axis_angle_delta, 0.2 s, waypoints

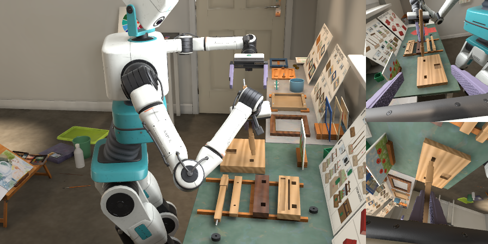R 429 -98 179, 19 73 -66, -98 13 -14, 13. L 495 195 236, -23 -83 -50, -96 27 0, 128. Base. Camera 62 -1485 796, 8 92 -38, 99 -11 -4

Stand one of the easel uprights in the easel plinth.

right position: 0.9 0.8 0.0; rotation: 0.25 0.66 -0.71 7.8; gripper: 0.0
left position: 0.0 0.0 0.0
base: 0.0 0.0 0.0
